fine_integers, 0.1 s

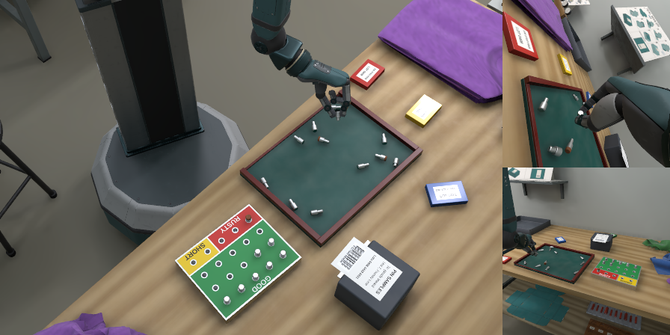R 469 338 68, 46 7 -88, 48 82 32, 2, tips 16 34 125, 16 56 126, 6 44 66. Camera 1164 -145 1133, -50 19 -84, 38 93 -1
46937,33798,6793,7880,25675,2865,162,1553,3375,12453,1598,5635,12620,646,4438,6563

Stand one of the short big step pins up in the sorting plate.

47424,33697,7481,12246,26508,4135,0,1632,4018,12294,1716,4967,12422,645,4460,6551
